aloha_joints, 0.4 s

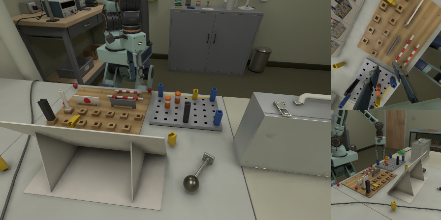R joints -47 15 -11 116 4 50 68, 356 253 183, 0 1 -100, -56 -83 0, 45. Torso joints 279. Base. Camera 961 534 533, -76 -18 -63, -26 97 3
[-0.822, 0.256, -0.188, 2.023, 0.069, 0.866, 1.191, 0.33, 0.279, 0.000, 0.000, 0.000]

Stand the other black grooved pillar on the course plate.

[-0.675, 0.257, -0.298, 2.029, 0.091, 0.862, 1.207, 0.33, 0.279, 0.000, 0.000, 0.000]
